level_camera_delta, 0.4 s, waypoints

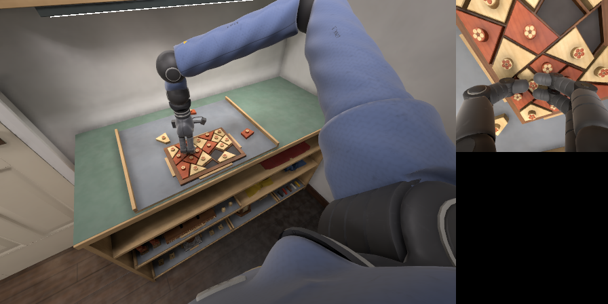R -171 566 563, 0 100 0, 7 0 -100, 6, tips 0 -17 159, 15 12 160, -15 12 160. Base. Camera 1434, 0 73 69, 100 0 0

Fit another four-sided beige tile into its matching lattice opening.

R501503500500500500494t500502499i500498500m500498499 B500500500
